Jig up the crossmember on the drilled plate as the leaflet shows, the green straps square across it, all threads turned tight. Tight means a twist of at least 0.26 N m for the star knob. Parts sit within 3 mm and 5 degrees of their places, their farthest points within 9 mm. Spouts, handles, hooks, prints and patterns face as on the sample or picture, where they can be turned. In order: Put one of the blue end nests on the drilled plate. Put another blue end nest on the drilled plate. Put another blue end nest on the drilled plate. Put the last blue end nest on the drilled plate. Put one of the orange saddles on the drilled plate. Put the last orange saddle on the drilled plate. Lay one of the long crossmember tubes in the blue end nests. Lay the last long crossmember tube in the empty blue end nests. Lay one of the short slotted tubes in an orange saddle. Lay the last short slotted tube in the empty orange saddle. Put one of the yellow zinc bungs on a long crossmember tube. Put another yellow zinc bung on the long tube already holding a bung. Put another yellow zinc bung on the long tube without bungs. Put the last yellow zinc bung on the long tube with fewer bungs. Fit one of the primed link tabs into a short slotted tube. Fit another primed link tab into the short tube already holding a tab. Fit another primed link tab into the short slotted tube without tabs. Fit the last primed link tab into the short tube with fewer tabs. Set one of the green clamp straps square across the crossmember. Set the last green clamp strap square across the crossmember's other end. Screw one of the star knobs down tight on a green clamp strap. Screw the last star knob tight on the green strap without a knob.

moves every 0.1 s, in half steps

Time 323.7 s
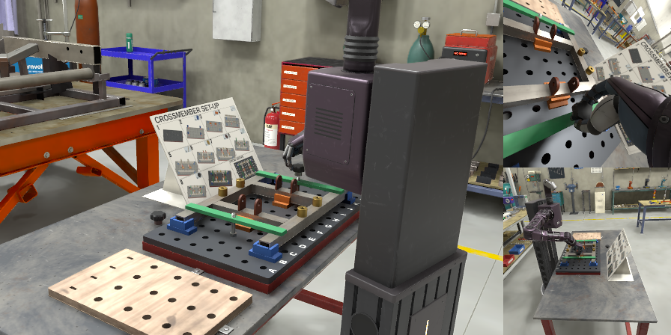C518 R536619627499600497401499488031t512517604i519561605m505561605r492535547l482535543e619560609

hold
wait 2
R502504499500502500500
R502508499500504500500
R502510499
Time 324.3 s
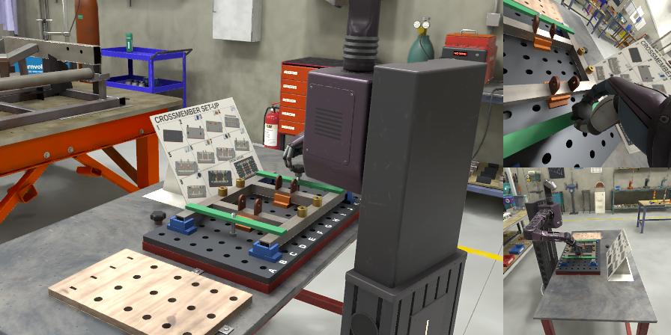C518 R536620627499600497401499489031t512517604i519561605m505561605r492535547l482535543e619560609

R499508498
R499506498
R499506498502504499500
R499504498501524497500
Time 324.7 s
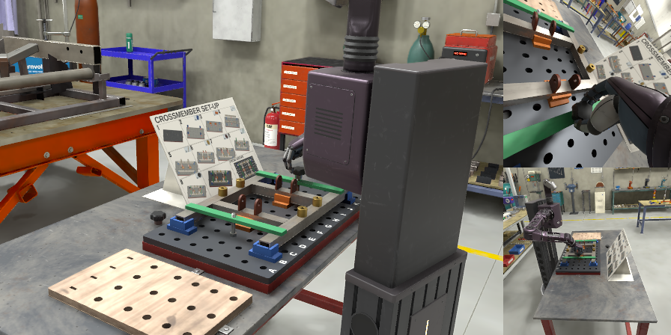C518 R537621627499600497400499490031t512517604i519561605m505561605r492535547l482535543e619561609

R499500498501546497500
R499498498500560500500
R499498498500562500500
R499498498500550500500t503522494i500489497r500501500
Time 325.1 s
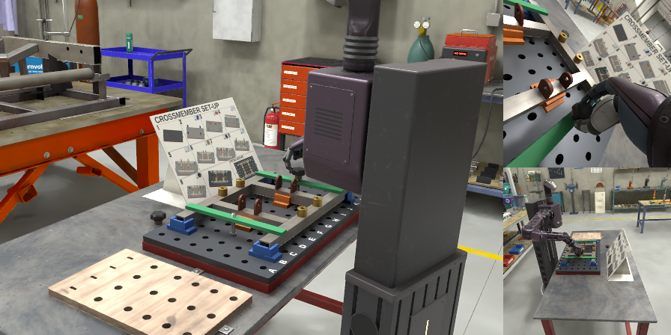C518 R536621627499600498403500526031t512517604i520561605m506561605r492535547l482535543e621560607

R499498498499536498500
R499498498500518500500
hold
R499498498500502500500
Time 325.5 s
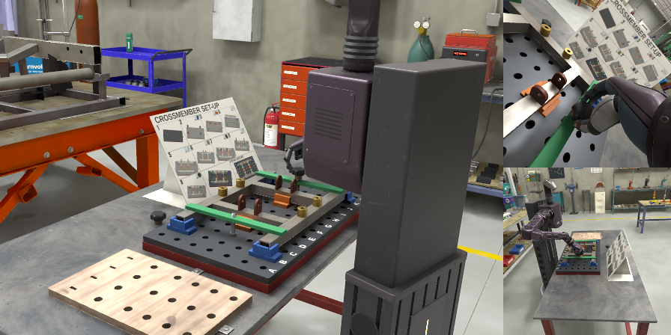C518 R536621627499600498409500541031t512517604i521560605m506561605r492536547l482535543e622560607

hold
hold
R498500497504500500500t502511498i499494499m499494499
R498500497506500499500t499500500i500500501m500499500
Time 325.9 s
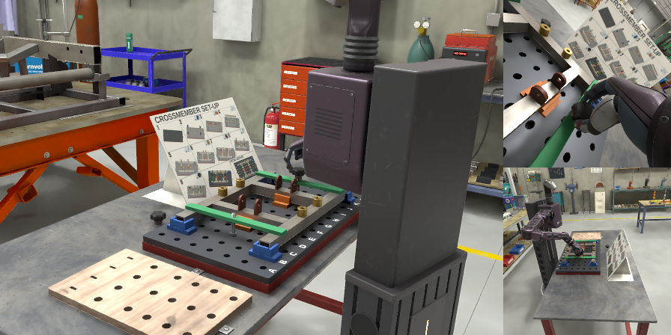C518 R536621627499600498409500542031t512517604i521560605m506561605r492536547l482535543e622560607

R494500494506500499500t500498500i500502500m500502500
R489502493t500496500i500504500m500504500
R481502488t501493500i500508500m500509500r500500501l500500501
R472500485i500507500m500507500r500497503l500500503
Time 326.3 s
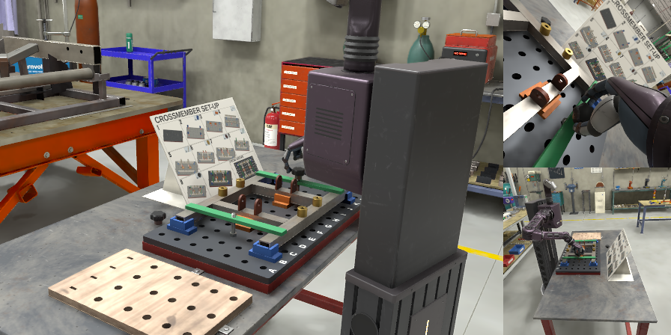C518 R535622626500600501409500542042t511510605i521565606m506565606r492536547l482535543e620561608

R461500487t502497500i499504500r500498505l500499503e468510517
R451500497r500499503l501498504e462510522
R454500517t502502500r500500502l500499503
R465500534t500504500r500500502
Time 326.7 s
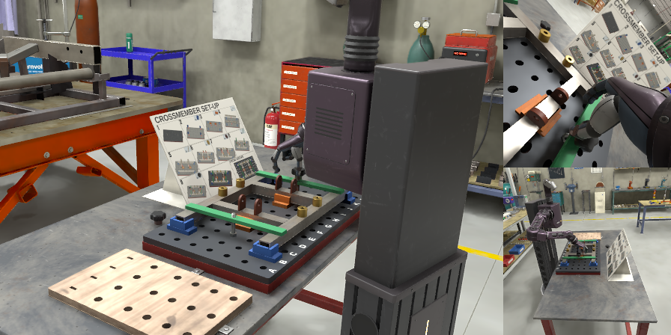C518 R527622626500600501409500542052t515505604i520569606m506570605r492534551l482533547e613563612

R486500546t498506500l500500501
R510500550r500500502l501500501
R534500540t493502500r500500502
R550502523t492497500l500500501
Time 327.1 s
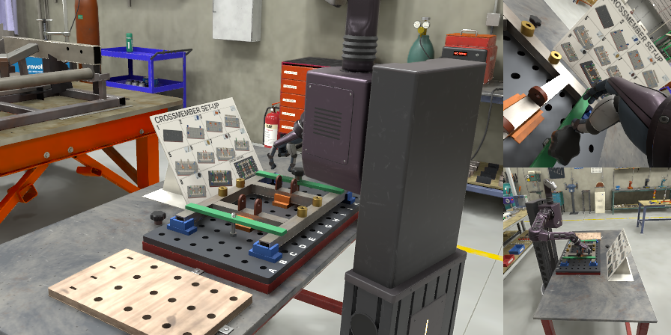C518 R526622635500600501409500542040t516517604i520569606m506570605r492534554l482533549e612563612

R553502495t494493500r500500502
R546502471t497492500
R526500455t500493500
R506500449t502494500l501499501
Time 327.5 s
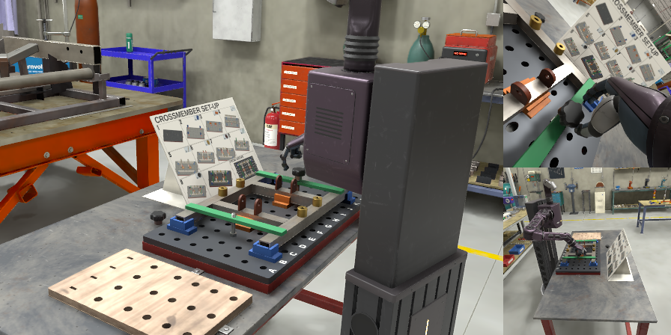C518 R535622632500600501409499542047t508510604i520569606m506570605r492534556l482533549e619560609

R480500453
R463500464t504499500
R451500486t505502500
R451500509t503503501
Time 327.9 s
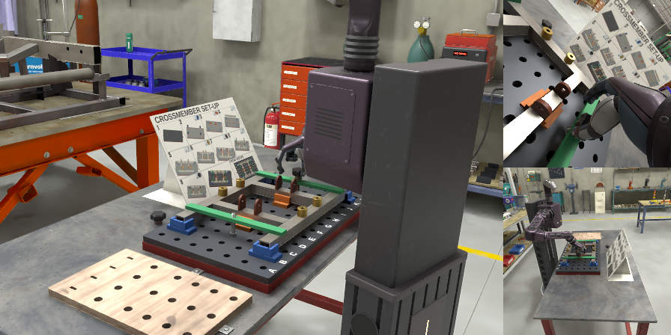C518 R530622625500600501409500542052t512505604i520569606m506570605r492534556l482532550e616563610

R461498532t501504501
R479500546t499506501
R505500549t496506500
R528502544t493504499
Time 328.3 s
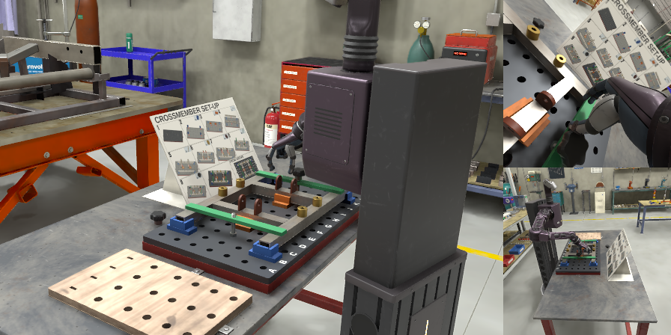C518 R524622632500600500409500542044t519513605i520569606m506570605r492534556l482532550e611564613

R545502526t492499499
R554502504t493494500
R547502478t496492500
R537500461t499492500
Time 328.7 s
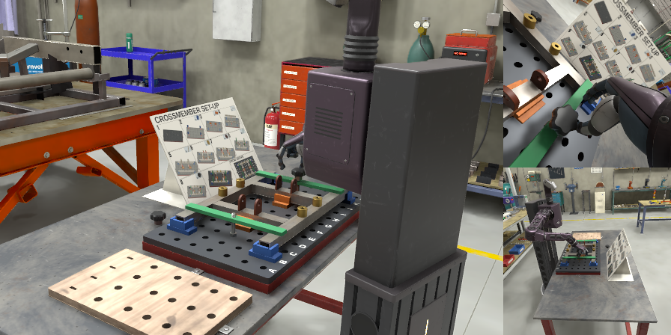C518 R533622635500600501409500542043t509513604i520569606m506570605r492534556l482532550e618562610

R517500459t501494500
R503500467t503495500
R497500480t504498501
Rt503501501
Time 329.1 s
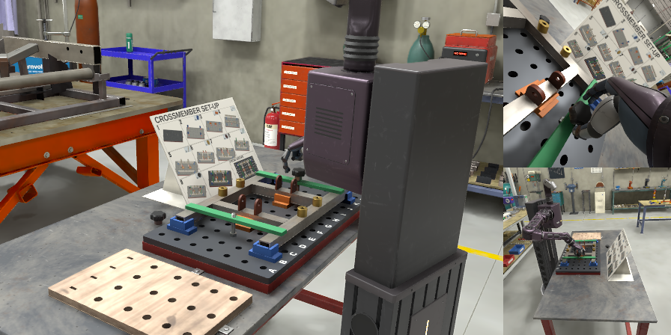C518 R535622628500600501409500542050t511507604i520569606m506570605r492534556l482532550e620561608

R498500497t502503500
hold
hold
hold
R491498489
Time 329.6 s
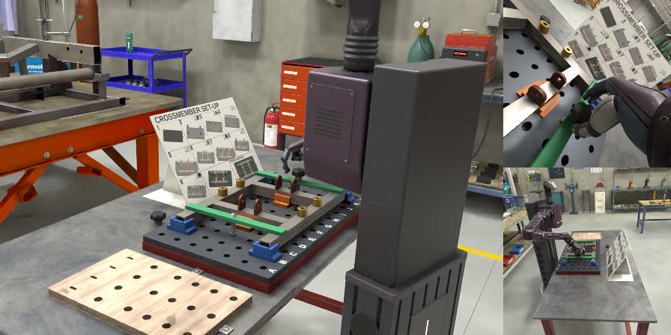C518 R535622628500600501409500542048t512509604i520569606m506570605r492534556l482532550e620561608

R480498484
R466498483
R453498489
R452498506t501504501e459512521
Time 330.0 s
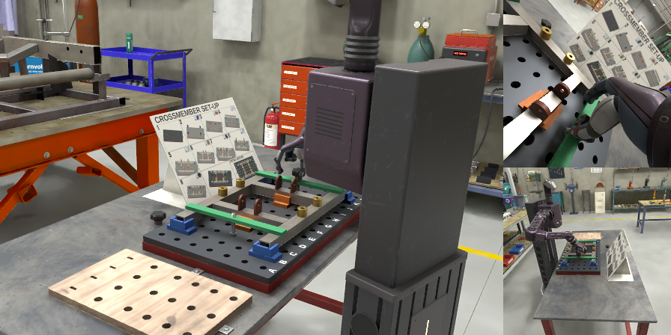C518 R529622625500600500409500542051t513505604i520569606m506570605r492534556l482532550e616563610

R458500526t500506501e461506520
R480500543
R500500549t496506500
R526500542t494502500
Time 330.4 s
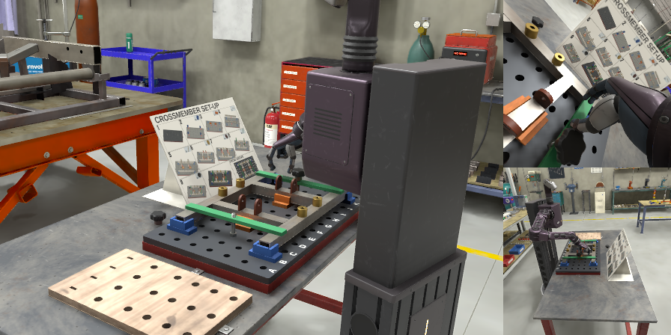C518 R525622633500600500409500542041t517516605i520569606m506570605r492534556l482532550e611564613

R543502527t493498499
R552502503t494494499
R547502480t496491500
R529500460t499491500
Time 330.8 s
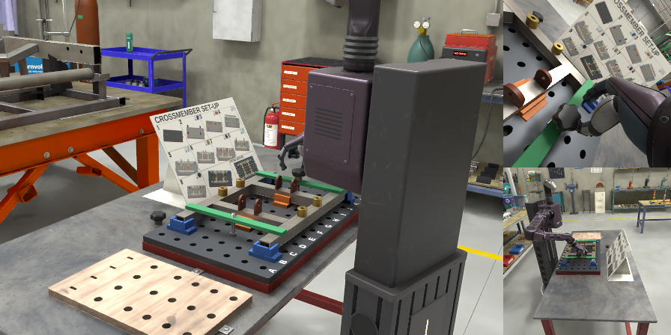C518 R534622633500600501409499542044t508513604i520569606m506570605r492534556l482532550e617561610

R510500451t501492500
R487500454t504495500
R469500462t505498500
R455500481t506501501
